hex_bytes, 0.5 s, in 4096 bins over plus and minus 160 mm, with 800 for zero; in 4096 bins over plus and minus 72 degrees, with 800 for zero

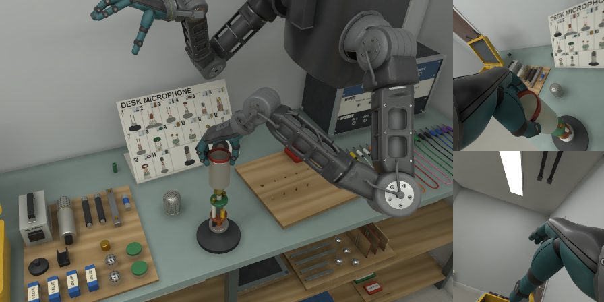R -251 380 926, -57 57 -59, -59 -79 -19, 96, tips 15 -12 123, 21 106 124, 4 106 125, -13 107 122. L -5 691 841, 0 100 -1, 96 0 -28, 52, tips 15 -13 124, 21 -81 125, 4 -81 125, -12 -74 122. Base. Camera 1009, 1 62 78, 100 -2 0

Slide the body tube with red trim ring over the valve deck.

8008008008008008000008008008008008008008008008008008008008127F69E78008008009B4800800800800800800800800800800800800800800800
